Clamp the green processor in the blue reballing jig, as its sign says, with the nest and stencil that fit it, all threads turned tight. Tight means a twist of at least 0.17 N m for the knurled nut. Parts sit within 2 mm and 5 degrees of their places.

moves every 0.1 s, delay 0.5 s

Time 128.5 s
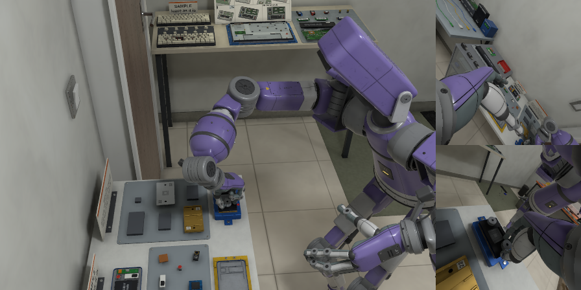C539 R500743483500600499564501577026t515526624i524567625m506567625r490540564e513677526 L547671392435531569562469572096t515512623i521394624m504394625r487393622e631714388

R500500500500439500500e499489530
R500500500500440500500
R501500500500439500500e495506550
R501500500500440500500
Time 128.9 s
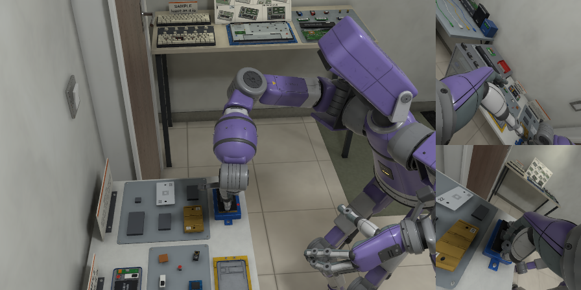C539 R500743483500600500480500598026t515526624i524567625m506568625r490540566e514670528 L547671392435531569562469572096t515512623i521394624m504394625r487393622e631714388

R500500500500440500500e500521563
R500500500500439500500
R499500501499443500500
R499500501499463500500
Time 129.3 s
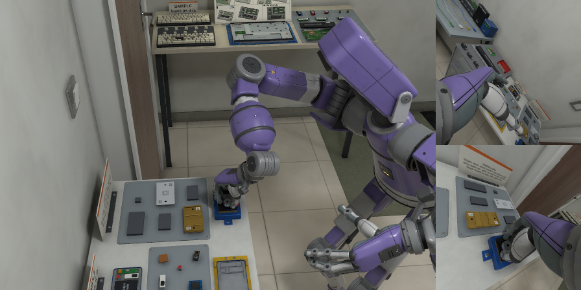C539 R500743483500600500410500544026t515526624i524567625m506568625r490540566e513668544 L547671392435531569562469572096t515512623i521394624m504394625r487393622e631714388

hold
hold
hold
hold
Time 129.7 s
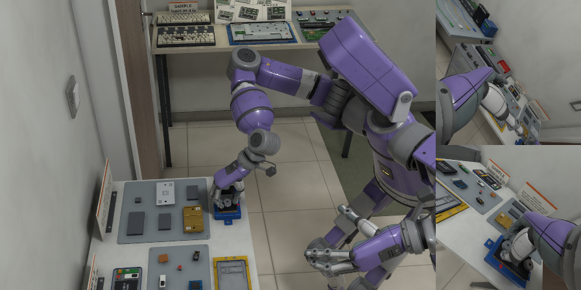C539 R500743483500600501409500459026t515526624i524567625m506568625r490540566e515675568 L547671392435531569562469572096t515512623i521394624m504394625r487393622e631714388

hold
Rt500505500i500495500m500495500
R500500500500501500500
R500500500500503500500t500505500i500495500m500495500
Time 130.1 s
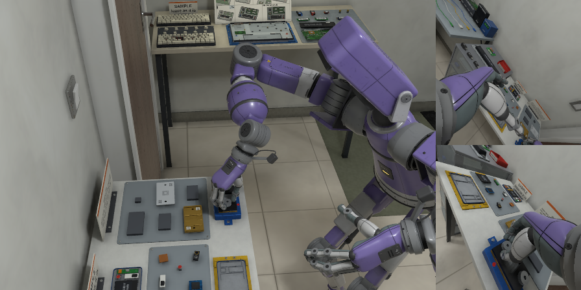C539 R500743483499600500420500440026t515526624i524567625m506568625r490540566e516677572 L547671392435531569562469572096t515512623i521394624m504394625r487393622e631714388

R500500500500506500500t500499500i500494500m500495500
R500500500500513500500t500504499i500498499m500498499
R500500500500522500500t501513496i499495498m500495497r500500498
R500501500500538500500t502521493i498492497m499492496r500500497e492490463
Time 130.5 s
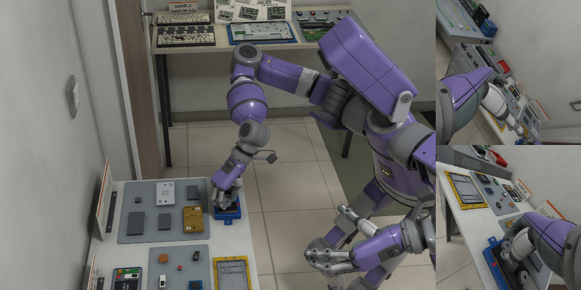C539 R500743483500600500419500441021t515529625i524564626m506564625r490540566e516677572 L547671392435531569562469572096t515512623i521394624m504394625r487393622e631714388

R500500499500553500500t503522493i498490497m499491496r500500497
R499499499501560500500m499490496r500500497
R499500500501562500500r500500497e496498441
R499500500501561500500r500500497e500498449
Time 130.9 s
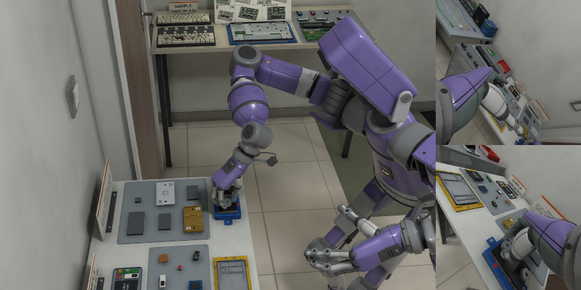C539 R500743483500600500410500457018t514530624i524562625m507563625r490540565e514676567 L547671392435531569562469572096t515512623i521394624m504394625r487393622e631714388

R500500500501562500500t504521493m500491497r500501497e505493451
R500500500501561500500e507492460
R500499501500561501500m500491496r500501498e506498467
R500500501500561501500e504503476
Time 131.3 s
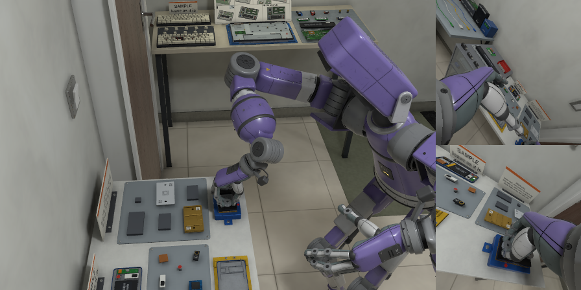C539 R500743483500600500407501537016t514531624i524561625m506562625r490540561e511673545 L547671392435531569562469572096t515512623i521394624m504394625r487393622e631714387

R500500500500561500500r500501498
R500500500500561500500e499510493
R500500500500560500500
R500500500500560500500
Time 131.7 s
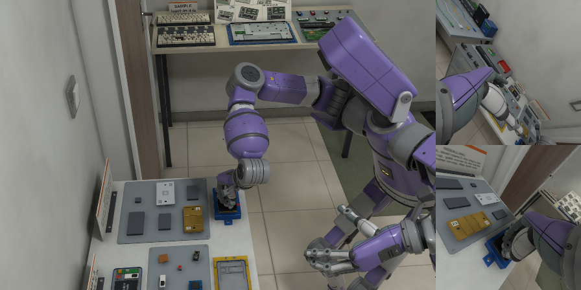C539 R500743483500600500471500596016t514531624i524561625m506562625r490541558e514671528 L547671392435531569562469572096t515512623i521394624m504394625r487393622e631714388

R500500500499562500500
R501500500499561500500
R501500500500562500500
R501500500500561500500
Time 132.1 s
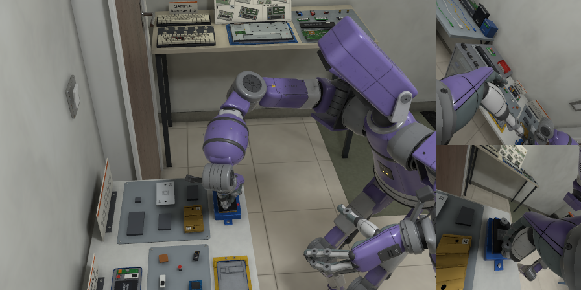C539 R500743483500600500556500583016t514531624i524561625m506562625r490542556e514675524 L547671392435531569562469572096t515512623i521394624m504394625r487393622e631714388

R500500500500560500500t504520493i498489496r500501499
R500500500500560500500
R500500500500561500500e510498557
R500500500499559500500e513501554
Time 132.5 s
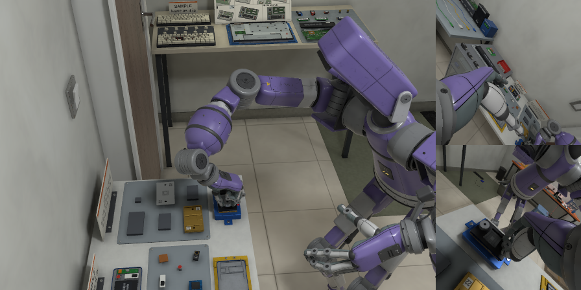C539 R500743483500600500600500506016t515531624i524561625m506562625r490542556e511678538 L547671392435531569562469572096t515512623i521394624m504394625r487393622e631714388

R500500499499555500500
R501499499499538500500
R501499499499517500500
hold
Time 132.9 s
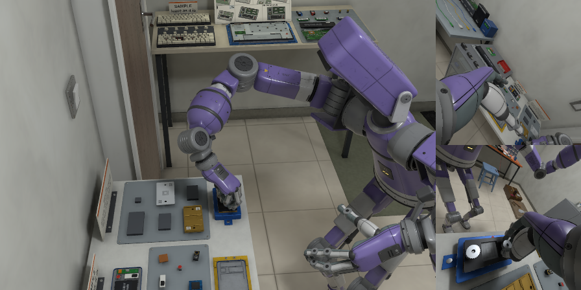C539 R500743483500600501568501427015t515531624i524561625m506562625r490543555e513676561 L547671392435531569562469572096t515512623i521394624m504394625r487393622e631714388

hold
R500499499500498500500t504519494i498491497m500493497
R500500499500494500500t502509498i499496499m500497499e498506499
R500500499500486500500t500499500i500501500m500501500e495514496
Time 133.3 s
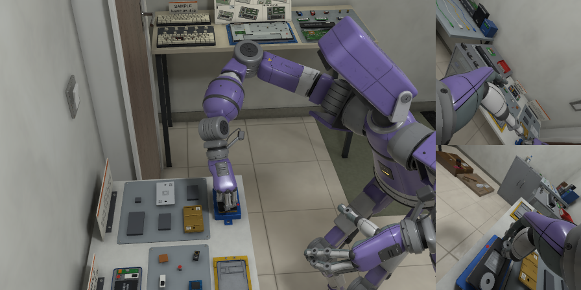C539 R500743483500600500520500402016t515531624i524560625m506562625r490543555e517674572 L547671392435531569562469572096t515512623i521394624m504394625r487393622e631714388

R500500499501476500500
R499500500501460500500t500499500i500502500m500502500
R499500500500446500500t500499500i500502500m500502500
R500500499500440500500t499497500i500503500m500503500
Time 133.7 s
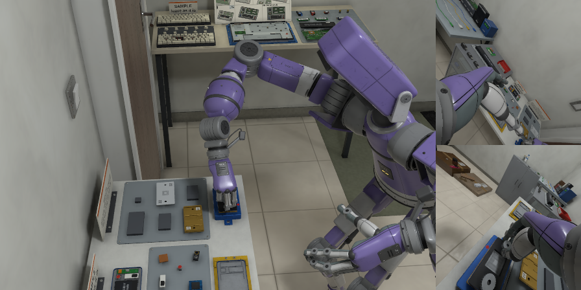C539 R500743483500600500523500403016t515530624i524561625m506562625r490543555e516675572 L547671392435531569562469572096t515512623i521394624m504394625r487393622e631714388

R500500499500438500500t500498500
R500500499500438500500i500502500r500499501e495499440
R500500500501438500500i500502500r500499505
R500500500501438501500m500501500r500497506
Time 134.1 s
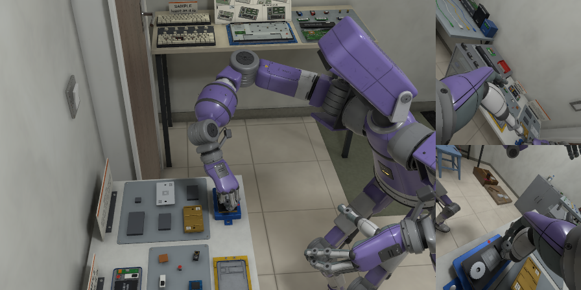C539 R500743483500600500569500428021t515528625i524564625m506564625r490543555e512681562 L547671392435531569562469572096t515512623i521394624m504394625r487393622e631714388

R500501500501438501500i499501500r500498507e505495459
R500500500501439501500r500499505e507487466
R500499500501439501500r500500504e509478475
R499499500501440501500
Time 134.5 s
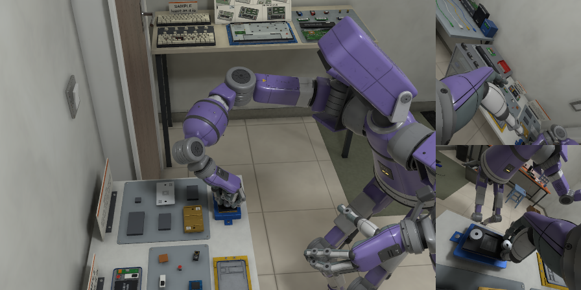C539 R500743483500600499600500509025t515526625i524566625m506566625r490542557e510682539 L547671392435531569562469572096t515512623i521394624m504394625r487393622e631714388

R499500500501438501500e506480496
R499500500501439500500r500500501
R500500501501440500500
R500500500500439500500
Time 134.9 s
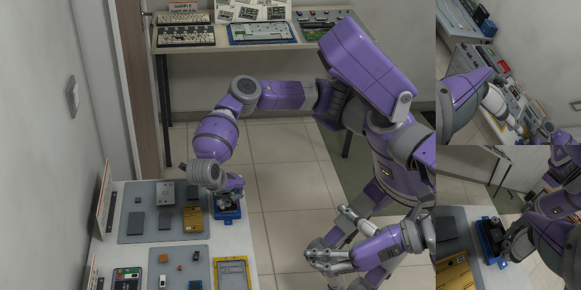C539 R500743483500600499555501583026t515526625i523567625m506567625r490540564e513677526 L547671392435531569562469572096t515512623i521394624m504394625r487393622e631714388

R500500500500440500500
R500499500500439500500
R501500500500440499500e497501548
R501500500500439499500e496516559
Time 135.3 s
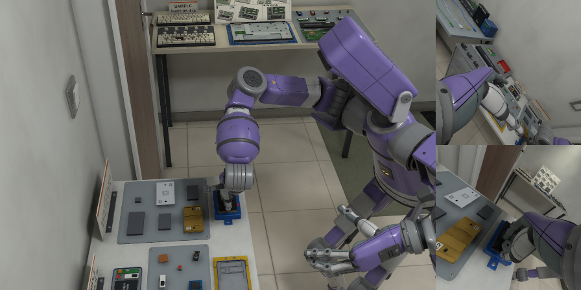C539 R500743483500600500468500595026t515526625i523567625m506567625r490540566e514670527 L547671392435531569562469572096t515512623i521394624m504394625r487393622e631714388

R500500500499438500500
R500500501499439500500
R500500501500443500500
R499500500499465500500
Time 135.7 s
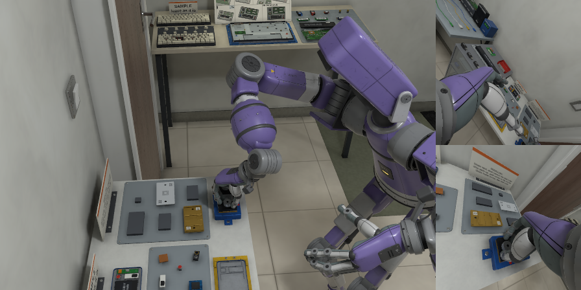C539 R500743483500600500406500535026t515526625i523567625m506567625r490540566e513668543 L547671392435531569562469572096t515512623i521394624m504394625r487393622e631714388

R498500500499487500500
hold
hold
hold
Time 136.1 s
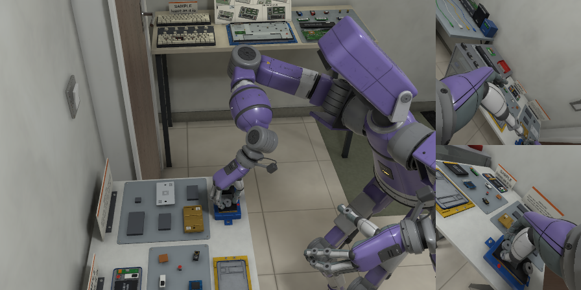C539 R501743483500600501414500450026t515526625i523567625m506567625r490540566e515675568 L547671392435531569562469572096t515512623i521394624m504394625r487393622e631714388

hold
R500500500500501500500t500506500i500495500m500496500
R500500500500502500500
R500500500500503500500t500505500i500495500m500496500e499503499
R500500500500506500500t500500499i500495500m500496501e498505496
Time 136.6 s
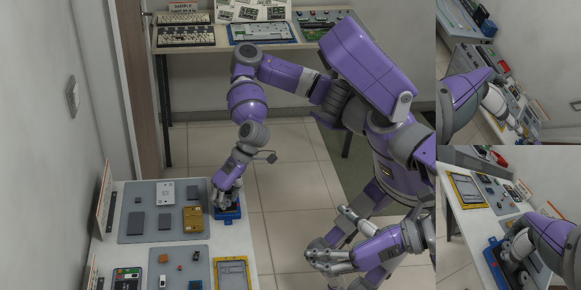C539 R500743483500600500420500440026t515526625i523567625m506567625r490540566e516676571 L547671392435531569562469572096t515512623i521394624m504394625r487393622e631714388

R500500500500513500500i500499500m500496500
R500501500500522500500t501507498i500498499m500499499
R500501500500539500500t502515497i499495498m500496497r500500498
R500500500500553500500t502521494i499491497m500493496r500500497
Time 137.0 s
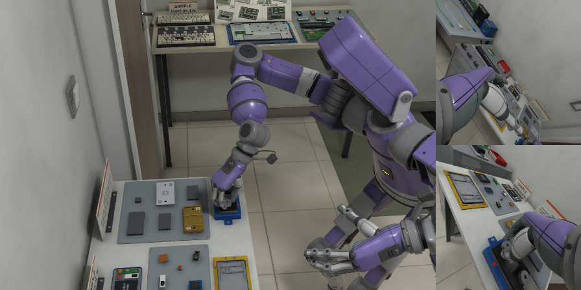C539 R500743483500600500419500442019t515529625i524563626m506564625r490540566e516676571 L547671392435531569562469572096t515512623i521394624m504394625r487393622e631714388

R499500499500560500500t502521493i498490496m499491496r500500497e492492441
R499500499501562500500t503522493i498489496r500500497e497490440
R499500500501562500500m499491496r500500497e502491444
R499500500501561500500i498490497r500500497e505492453
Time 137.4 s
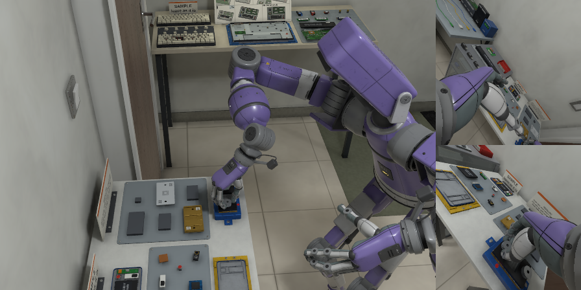C539 R500743483500600500404500472018t515530624i524562625m506563625r490540566e513676563 L547671393435531569562469572096t515512623i521394624m504394625r487393622e631714387

R500500501501561500500r500500497e508490458
R500500501501562501500e507496466
R499500500500561501500r500501497
R499500500500562500500
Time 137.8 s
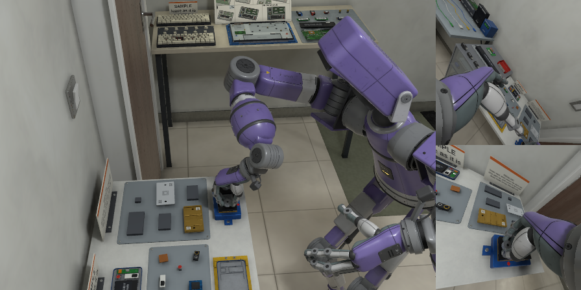C539 R500744483501600499418501557016t514531624i524561625m505562625r490540562e512673539 L547671392435531569562469572096t515512623i521394624m504394625r487393622e631714388

R500500501500562500500
R500500501500560500500i498489496r500501499e496512504
R500500500500561500500
R501500500500560500500
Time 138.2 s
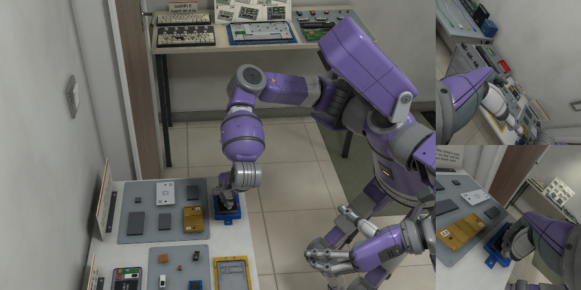C539 R500744483500600500493500600016t515532624i524562625m505562625r490541558e514672525 L547671392435531569562469572096t515512623i521394624m504394625r487393622e631714388

R501500500500562500500
R500500500499562500500
R501500500499561500500
R501500500500561500500
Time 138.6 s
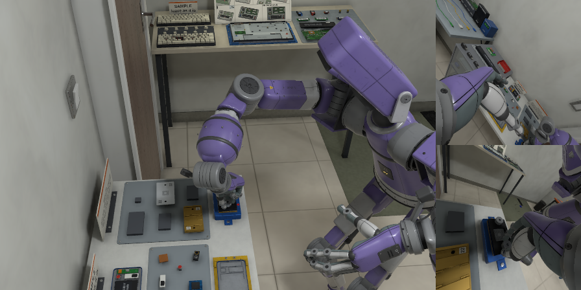C539 R500744483500600500573500568016t515532624i524562625m505562625r490542556e512678527 L547671392435531569562469572096t515512623i521394624m504394625r487393622e631714388

R501500500500561500500
R501500500500562500500t501521493r500501499
R500500500499558500500
R500500499499555500500
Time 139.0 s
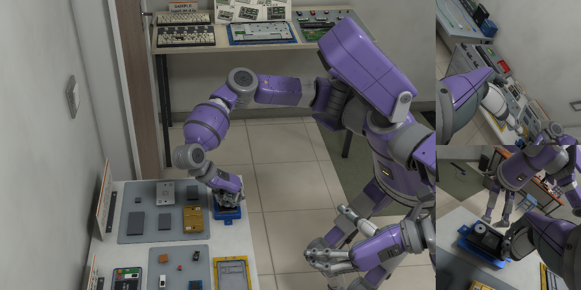C539 R500744483499600500599501485016t516531624i524562625m505562624r490542556e510680544 L547671392435531569562469572096t515512623i521394624m504394625r487393622e631714388

R500500499499538500500
R500499498498517499500
R500500498
R500500499500500500500
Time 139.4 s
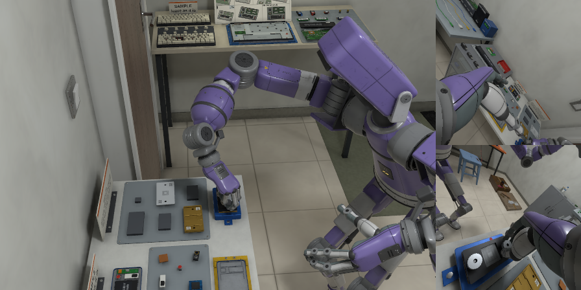C539 R500744483499600501552501414016t515531624i524561625m505562624r490543555e514676566 L547671392435531569562469572096t515512623i521394624m504394625r487393622e631714388

hold
Rt503520493i499491497m500492497
R500500499500498500500t501509498i499496499m500497499
R500500498500496500500t500499500i500501500m500501500e498507500
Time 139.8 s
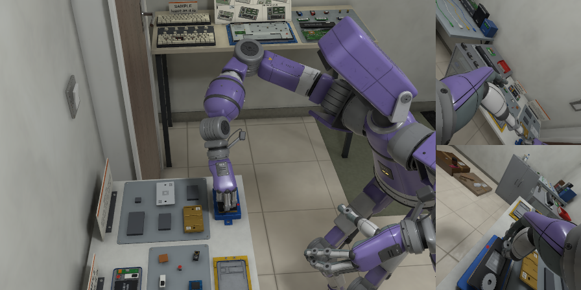C539 R500744483501600499519499402016t514531625i523561625m505562624r490543555e517673572 L547671393435531569562469572096t515512623i521394624m504394625r487393622e631714388

R500500498500489500500e495515497
R499500499500480500500t500499500i500502500m500502500
R499501500501465500500t500499499i500503500m500503500
R499501500501449501500t500498499i500504500m500504500
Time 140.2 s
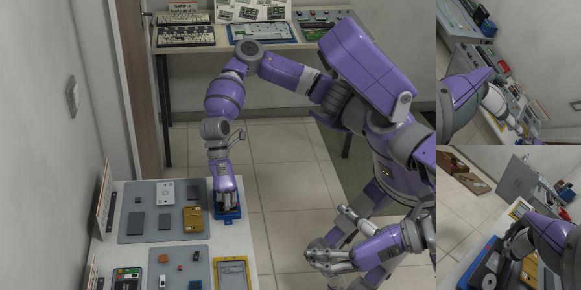C539 R500744483500600500520500402016t514531625i524561625m505562625r490543555e517673572 L547671392435531569562469572096t515512623i521394624m504394625r487393622e631714388

R499500499500440500500m500501500
R500500499500438499500t500498500m500501500r500499503
R500500500500439499500i500501500r500498506e493503440
R500500500500439500500t501500500r500498508
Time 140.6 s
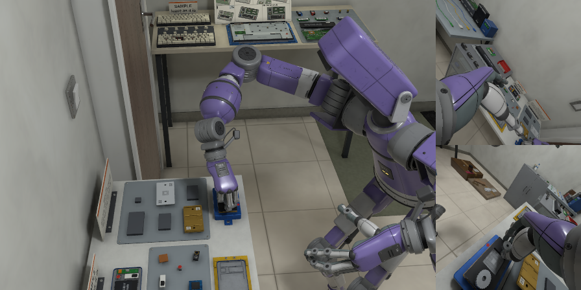C539 R500744483500600500547500412021t514528625i524563625m505564625r490543555e514679568 L547671393435531569562469572096t515512623i521394624m504394625r487393622e631714388

R500499499501438500500i500501500m501501500r500498506e504496449
R501500499501438500500r500499504
R500500499501439500500r500500502e507492465
R500500500501438501500r500500502e509481474
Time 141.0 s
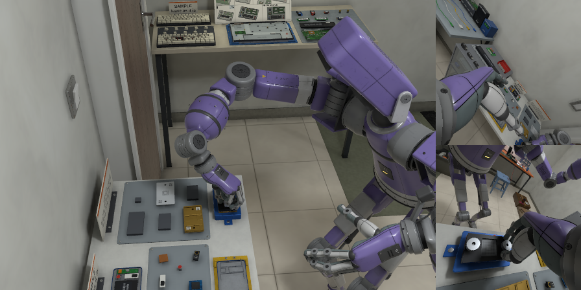C539 R500744483500600499598500480026t514526624i524566625m505566625r490542558e510683546 L547671392435531569562469573096t515512623i521394624m504394625r487393622e631714388

R500499500501439501500e509476483
R500499500501439500500m500500501
R500500500501439500500
R500500500500438500500e502483512
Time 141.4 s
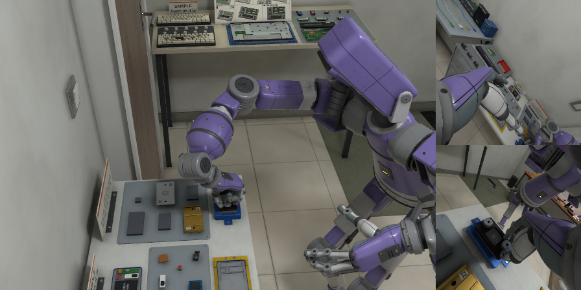C539 R500744483500600499577500564026t515526624i524567625m506567625r490540565e511681528 L547671392435531569562469572096t515512623i521394624m504394625r487393622e631714388

R500500500500439500500
R500500501500438500500
R500500501500439500500
R500500500500440500500e497499545
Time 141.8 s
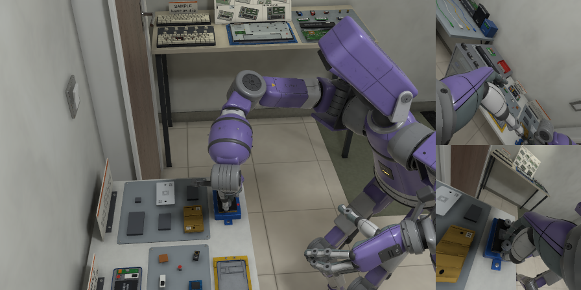C539 R500744483500600500498500600027t515526624i524567625m506567625r490540566e514673525 L547671392435531569562469572096t515512623i521394624m504394625r487393622e631714388

R501500499500440500500e496512554
R501500500500440500500
R500500500500440499500e504521564
R500500500499440499500
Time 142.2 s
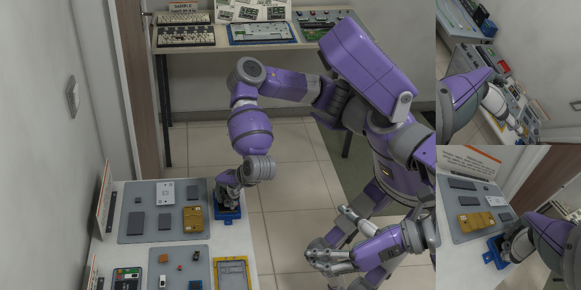C539 R500744483500600500420500560026t515526624i524567625m506567626r490540566e514667537 L547671392435531569562469572096t515512623i521394624m504394625r487393622e631714388

R499500501499456500500
R498500501499480501500
hold
hold
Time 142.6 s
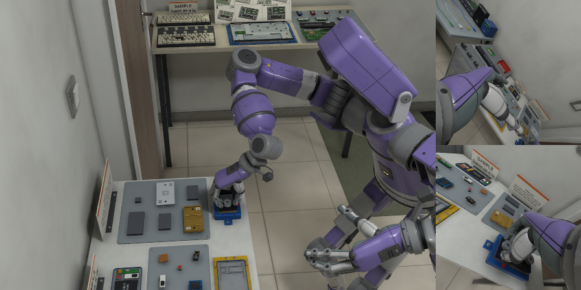C539 R500744483500600501403501476026t515526624i524567625m506567626r490540566e513673560 L547671392435531569562469572096t515512623i521394624m504394625r487393622e631714388

hold
hold
Rt500503500i500497500m500496499
R500500500500501499500t500504500i500496500m500494499
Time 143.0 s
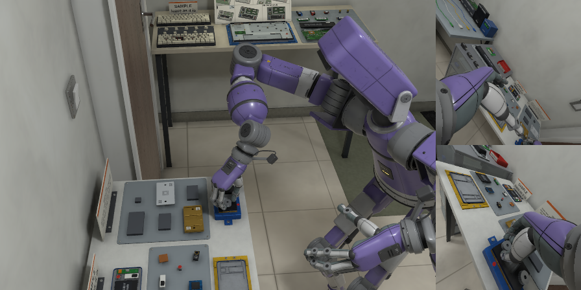C539 R500743483499600500420499440026t515526624i524567625m506567626r490540566e516677571 L547671392435531569562469572096t515512623i521394624m504394625r487393622e631714388

R500500500500503500500i500496500m500495500
R500500500500506500500t500499500i500496500m500496500
R501500500500513500500i500496500m500501500
R500501500500523500500i500496500
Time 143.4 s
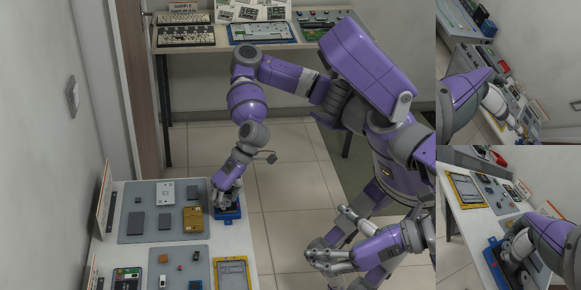C539 R500743483500600500420500440025t515527624i524567625m506566625r490540566e516677571 L547671392435531569562469572096t515512623i521394624m504394625r487393622e631714388

R500501500500539500500t501505499i500499499m500497499
R500500500501553500500t501514497i499495498m499492498r500500498
R500500500501560500500t502521494i498492497m499489496r500500497e492494440
R500500500500560500500t502520494i498491497r500500497
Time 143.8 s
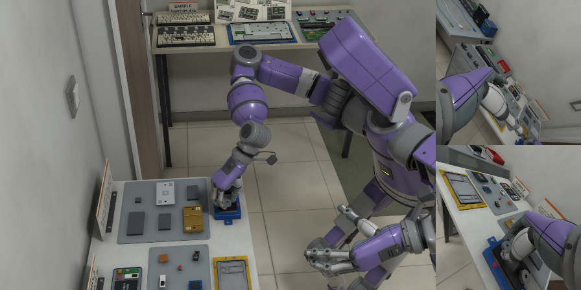C539 R500743483500600500414500449021t515527624i524562625m506563626r490540566e515676569 L547671392435531569562469572096t515512623i521394624m504394625r487393622e631714388

R500500500500562501500t502520494i498490497m500489496r500500497e501495446
R500500500501561500500r500500497
R500499500501561500500r500500497
R500500500500561500500r500500497
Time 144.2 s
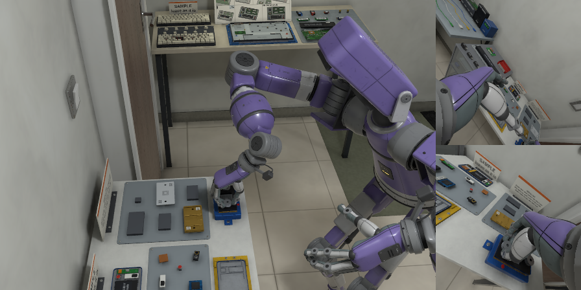C539 R500744483501600500401501515016t515530624i524561625m506561625r490540564e511675551 L547671392435531569562469572096t515512623i521394624m504394625r487393622e631714388

R500500500500561500500
R500500500500561500500m499489495r500501497
R500500500500561500500
R500500499500561500500
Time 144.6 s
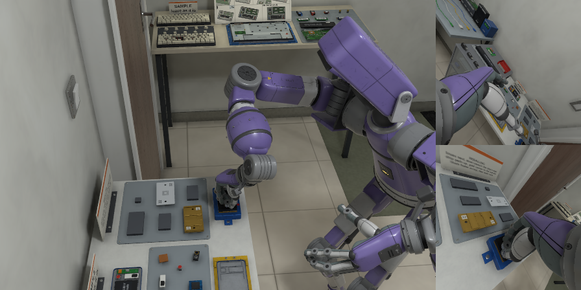C539 R500744483500600500450500587016t515530624i524561625m506561626r490540561e512676532 L547671392435531569562469572096t515512623i521394624m504394625r487393622e631714388

R500500500500560500500m500489495r500501499e497506513
R500500500500560501500
R500500500500561501500
R500500500500561500500r500501499
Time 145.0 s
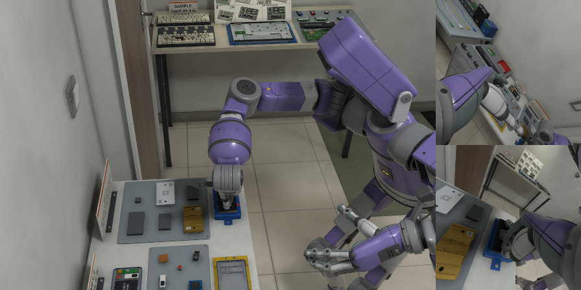C539 R500744483500600500538500593016t515531624i524561625m505561626r490541557e511683527 L547671392435531569562469572096t515512623i521394624m504394625r487393622e631714388

R500500500500561500500
R500500500500562500500e503496556
R500500500499561500500
R500500500499560500500
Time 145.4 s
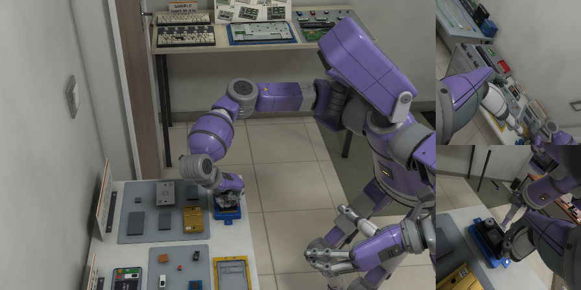C539 R500744483499600500596501529015t515531624i524561625m506561625r490542556e510685535 L547671392435531569562469572096t515512623i521394624m504394625r487393622e631714388

R500500500499559500500
R500500500499555500500
R500500499499538500500
R501500499499516500500e505493509
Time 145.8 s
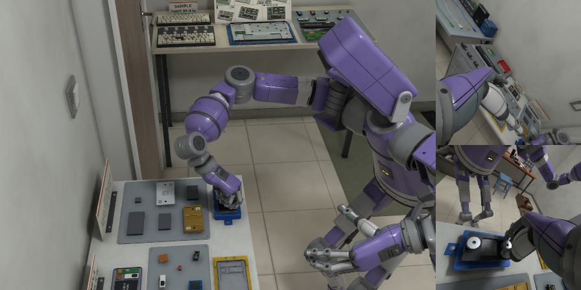C539 R500744483500600501583501444015t515531624i524561625m506561625r490543555e510684557 L547671392435531569562469572096t515512623i521394624m504394625r487393622e631714388

hold
hold
R500500499500498500500t501518494i499492497m500491496
R500500500500494500500t500508498i499496499m500496498
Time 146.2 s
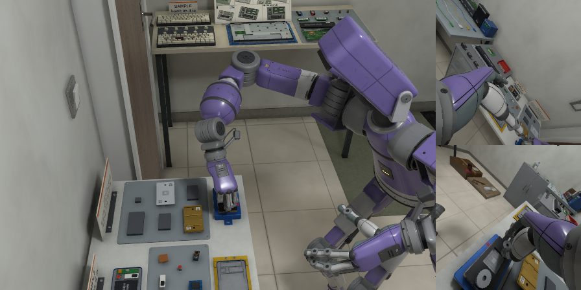C539 R500744483500600500523500403016t515530624i524561625m506561625r490543555e516681574 L547671392435531569562469572096t515512623i521394624m504394625r487393622e631714388

R500500500500486500500t500499500i500501500m500501500
R500500500501476500500i500501500
R499500500501461500500t500499500i500502500m500502500
R500500500501446500500t500498500i500502500m500502500
